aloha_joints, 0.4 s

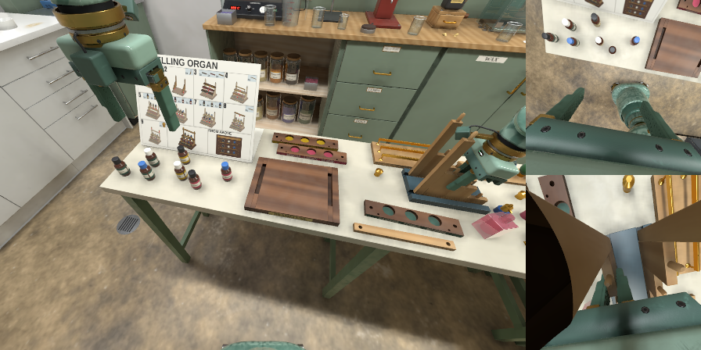R joints 73 67 -65 72 119 -101 -44, 515 -506 79, 4 13 -99, 97 -23 0, 12. L joints 122 43 -91 102 152 -125 89, 478 204 309, 0 0 -100, -26 -97 0, 99. Torso joints 269. Base. Head 0 50. Camera 172 0 519, 64 0 -77, 0 -100 0
[2.131, 0.759, -1.586, 1.785, 2.660, -2.178, 1.560, 0.90, 1.266, 1.173, -1.131, 1.257, 2.077, -1.756, -0.765, 0.11, 0.269, 0.000, 0.000, 0.000, 0.000, 0.871]

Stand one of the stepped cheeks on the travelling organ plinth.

[2.131, 0.760, -1.586, 1.787, 2.660, -2.178, 1.560, 0.90, 1.278, 1.182, -1.129, 1.270, 2.089, -1.776, -0.749, 0.00, 0.269, 0.000, 0.000, 0.000, 0.000, 0.871]
